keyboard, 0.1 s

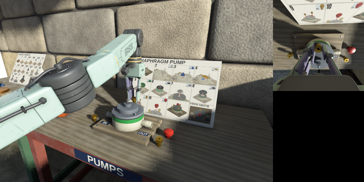R -13 247 652, 0 100 -1, 88 0 -47, 22. Base. Camera 372, 0 33 95, 100 1 0

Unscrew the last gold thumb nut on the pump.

> r1 e7 z10
